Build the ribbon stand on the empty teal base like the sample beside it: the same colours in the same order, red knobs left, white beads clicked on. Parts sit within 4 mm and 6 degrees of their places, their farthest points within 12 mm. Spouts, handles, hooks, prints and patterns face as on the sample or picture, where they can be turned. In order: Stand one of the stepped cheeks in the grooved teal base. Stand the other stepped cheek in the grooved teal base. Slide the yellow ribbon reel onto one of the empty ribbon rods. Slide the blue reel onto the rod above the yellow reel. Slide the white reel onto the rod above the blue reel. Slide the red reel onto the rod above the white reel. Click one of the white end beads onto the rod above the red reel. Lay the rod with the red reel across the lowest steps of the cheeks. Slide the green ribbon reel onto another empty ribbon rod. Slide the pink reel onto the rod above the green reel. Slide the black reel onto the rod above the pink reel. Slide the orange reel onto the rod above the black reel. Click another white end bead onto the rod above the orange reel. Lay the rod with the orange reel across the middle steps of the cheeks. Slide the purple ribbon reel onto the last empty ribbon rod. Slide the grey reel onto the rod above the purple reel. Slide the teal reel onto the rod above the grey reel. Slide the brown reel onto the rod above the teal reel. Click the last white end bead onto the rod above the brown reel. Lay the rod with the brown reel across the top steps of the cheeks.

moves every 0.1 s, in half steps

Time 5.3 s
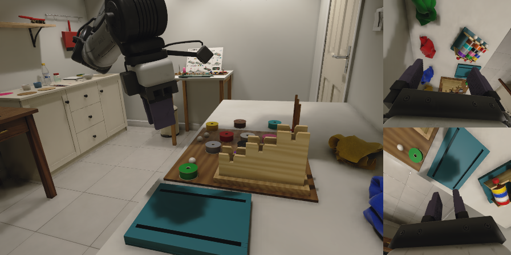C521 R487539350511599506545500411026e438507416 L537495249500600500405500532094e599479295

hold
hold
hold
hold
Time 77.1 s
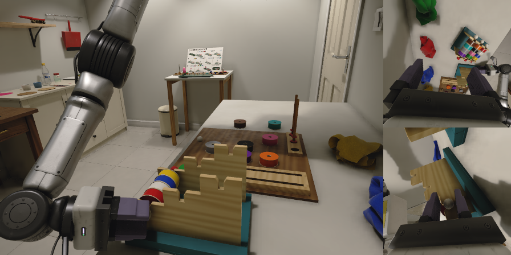C521 R480576330596523516475597508033e457511380 L538495249500600500405500532094e599478295

hold
hold
R485496499
R471492496500498500532
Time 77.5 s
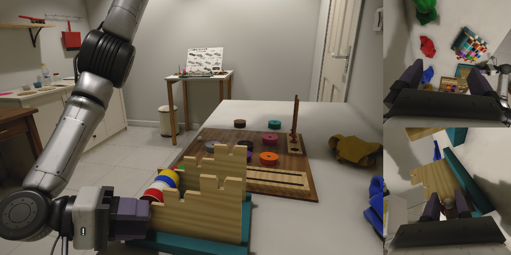C521 R479576330596523516475597508033e457511380 L538495249500600500405500532094e599478295

R462478491495496504500
R464462491489494508500
R475448501485492512500
R488438505480490517500
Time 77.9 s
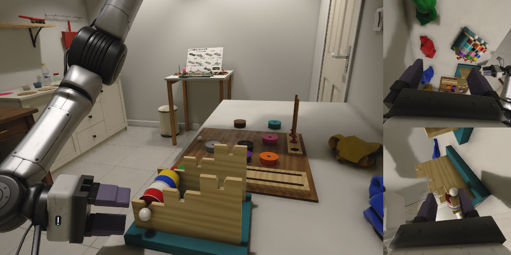C521 R472568329594530519470595500052e450510385 L538495249500600500405500532094e599478295

R502440514476488517500
R511450526474486516500
R519464541473486518500
R523476552471486517500
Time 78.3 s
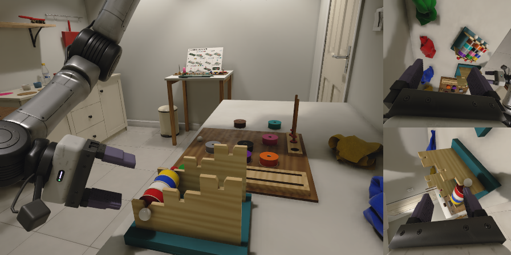C521 R474557334586546520458588478065e443509402 L538495249500600500405500532094e599478295

R525486560472486515500
R528494564472488515500
R532498568472488515500e481484580
R532500573471486512500
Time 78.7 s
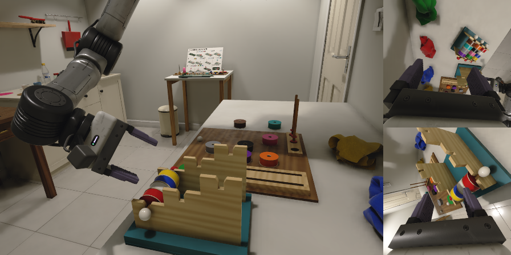C521 R480556348578560517451576456065e439507419 L538495249500600500405500532094e599478295

R531502575471486512500
R534502574471486512500
R534502574469486511500
R532504573469486511500
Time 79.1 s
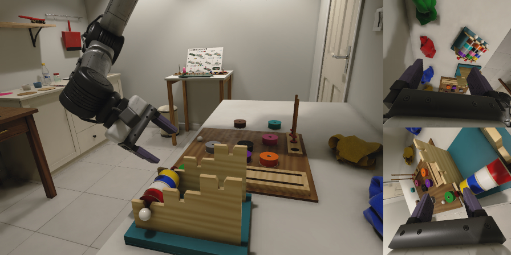C521 R486556362571569511451561438065e437502436 L538495249500600500405500532094e599478295

R531506570469486509500
R531510566469486509500
R528518559469486509500
R525524551469486507500
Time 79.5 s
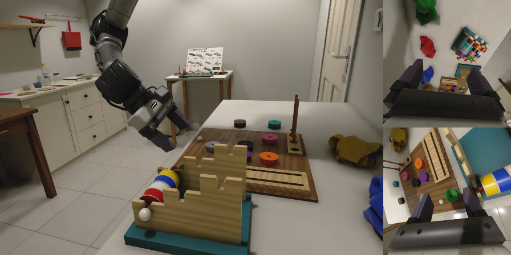C521 R493558378565576500455538419065e437496451 L538495249500600500405500532094e599478295

R521532542468486506500
R516542535468488506500
R511552526468488506500
R509558518469486507500
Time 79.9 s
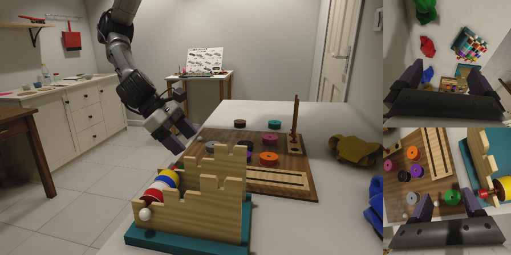C521 R497567386562578487462515409065e441493459 L538495249500600500405500532094e599478295

R506554510475488505500
R503542504481492502500
R500524500488496501500
hold
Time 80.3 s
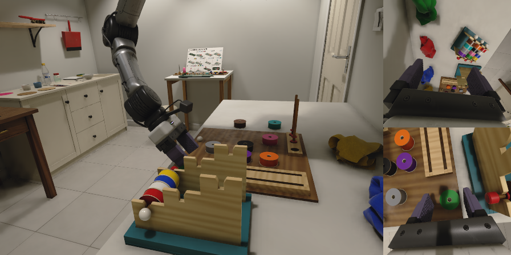C521 R498576387561576480468501405065e444495459 L538495249500600500405500532094e599478295

hold
hold
hold
R500510500
R501522498
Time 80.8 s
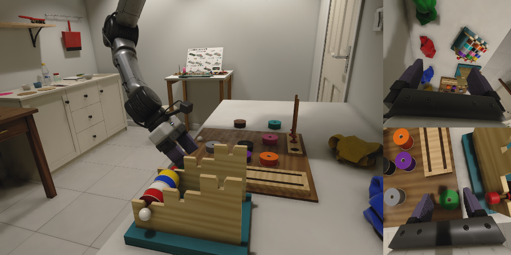C521 R498577387561577480468500405065e444496459 L538495249500600500405500532094e599478295

R501536498
R500546500500500500492
R502540501
R500526500
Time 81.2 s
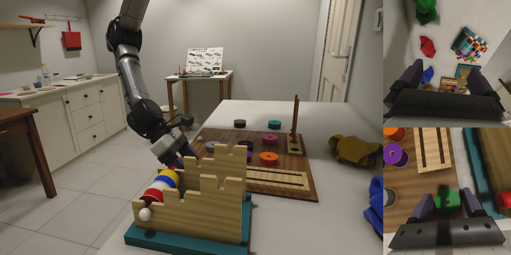C521 R498585387561576480468500405065e447500457 L538495249500600500405500532094e599478295

R500512500
hold
R500500500
R500500500500500500491
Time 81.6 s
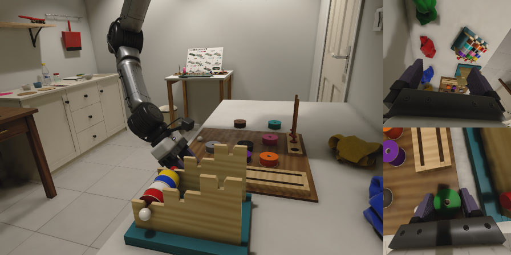C521 R498587387561576480468500405057e448500456 L538495249500600500405500532094e599478295

hold
hold
hold
R500484500
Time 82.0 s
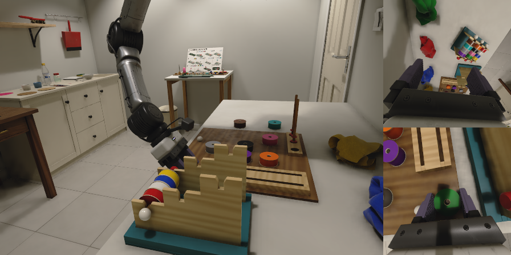C521 R498587387561576480468500405051e448500456 L538495249500600500405500532094e599478295

R504470502
R520460510500496500500
R543456522500492500500
R568454533500488500500
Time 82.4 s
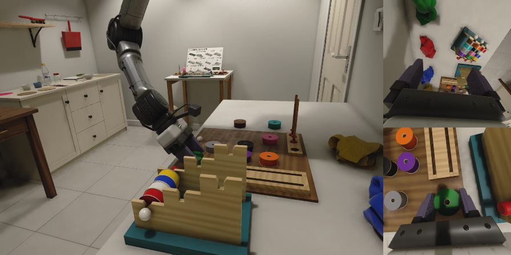C521 R504578390562577482472500404051e447497460 L538495249500600500405500532094e599478295

R586456542500484500500
R593458546500482500500
R594458544500482500500
R594458544500482500500
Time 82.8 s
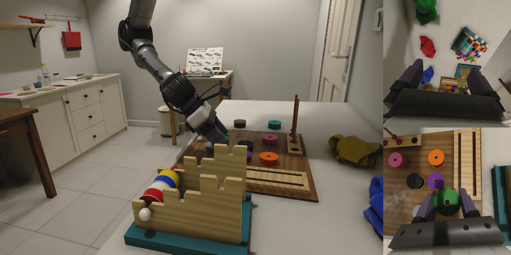C521 R524569400563577490485500401051e454498466 L538495249500600500405500532094e599478295

R593458546500482500500
R593458546501482498500
R592458545501482498500
R592458545500482500500
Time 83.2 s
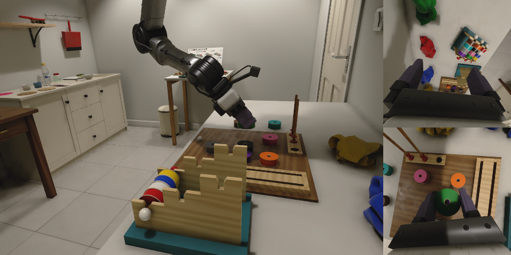C521 R541561408564577498497500400051e466499472 L538495249500600500405500532094e599478295

R592458543500482500500
R593458546500482500500
R592458545500482500500
R592460545501482498500e565500513
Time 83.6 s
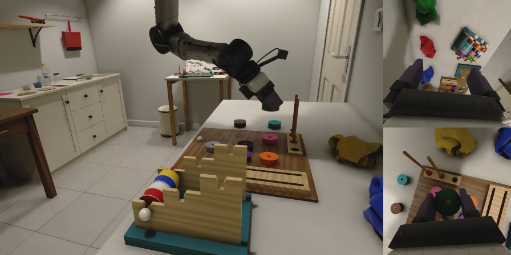C521 R564551419564577507512500401051e481499477 L538495249500600500405500532094e599478295

R584462541501484498500e561500509
R565470531500488500500e548498507
R541480521500492500500
R520490510
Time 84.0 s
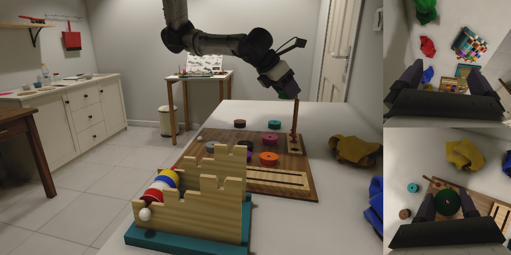C521 R576545425563577512520500402051e491499479 L538495249500600500405500532094e599478295

hold
hold
hold
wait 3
R516502504
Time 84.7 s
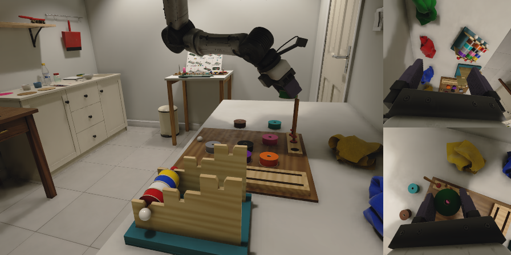C521 R576545426563577513520500402051e492498479 L538495249500600500405500532094e599478295

R534504509
R544506511
R540510510
R524516506
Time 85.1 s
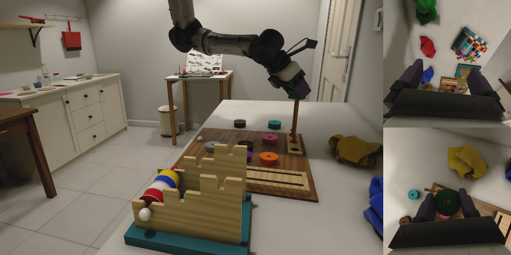C521 R585547428563577513520500402051e498498479 L538495249500600500405500532094e599478295

R508524502
R498542499
R498560499
R500578500e492528471
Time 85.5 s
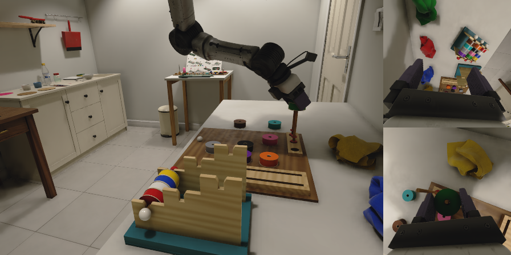C521 R585555428563577513520500402051e498500477 L538495249500600500405500532094e599478295

R500586500e493530465
R498588499e498528465
R498582499e501524467
R500562500e501520476
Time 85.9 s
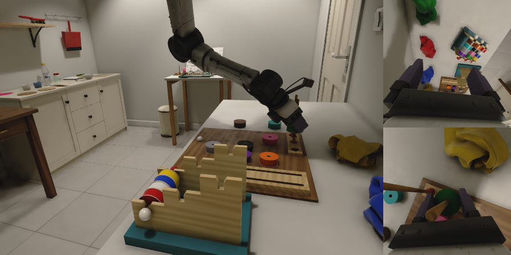C521 R585576428563577513520500402051e498506469 L538495249500600500405500532094e599478295

R499536502500500500514
R499516502
hold
hold
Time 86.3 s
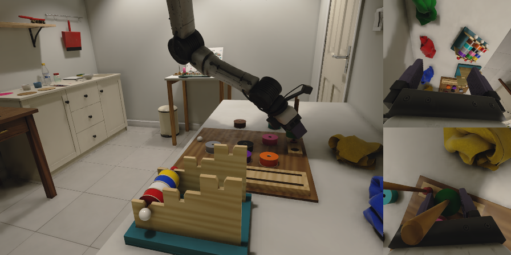C521 R585579428563577513520500402051e498508467 L538495249500600500405500532094e599479295

hold
hold
hold
hold
R490486497
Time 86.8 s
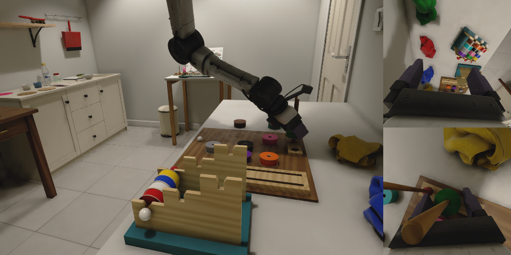C521 R585579428563577513520500402065e498508467 L538495249500600500405500532094e599479295

R477472497500498500500
R460466499502494501500
R450470506502488501500
R443490518500478500500
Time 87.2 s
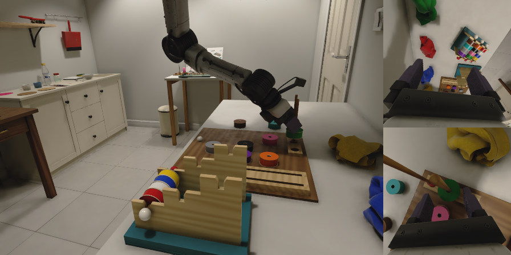C521 R578572428562577516524501403065e491507470 L538495249500600500405500532094e599479295

R444514530498470499500
R455524531500470500500
R467522524500476500500
R485514512500486500500
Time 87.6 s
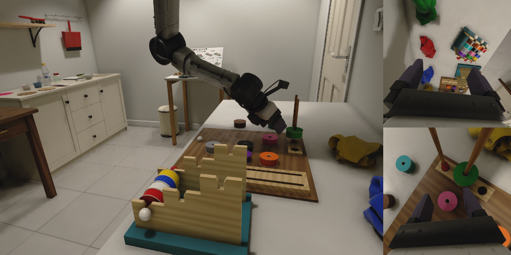C521 R568576434558577528543500410065e481508466 L538495249500600500405500532094e599479295

hold
hold
hold
hold
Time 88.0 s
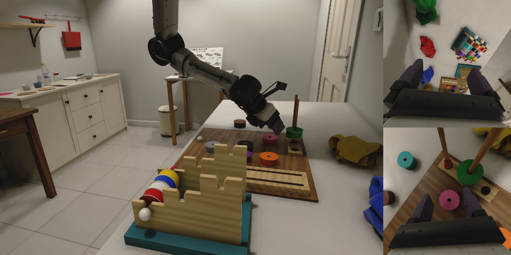C521 R567577434557577529545500411065e480508465 L538495249500600500405500532094e599479295

R500510500e496504491
R502522501
R500536500
R502542501501500498492
